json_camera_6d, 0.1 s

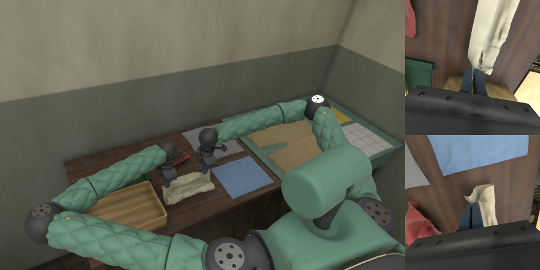R 11 175 1385, -7 79 61, 48 57 -67, 2. L -163 225 1303, -7 79 61, 49 56 -67, 6. Camera 1073, 7 -78 -62
{"right": {"position": [0.011, 0.175, 1.385], "rotation": [0.873, -0.247, 0.421, 0.483, 0.567, -0.667], "gripper": 0.002}, "left": {"position": [-0.163, 0.225, 1.303], "rotation": [0.871, -0.249, 0.423, 0.486, 0.563, -0.669], "gripper": 0.006}}

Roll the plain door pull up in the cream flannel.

{"right": {"position": [0.001, 0.177, 1.406], "rotation": [0.873, -0.248, 0.420, 0.482, 0.569, -0.667], "gripper": 0.005}, "left": {"position": [-0.173, 0.226, 1.323], "rotation": [0.871, -0.249, 0.423, 0.485, 0.565, -0.667], "gripper": 0.004}}
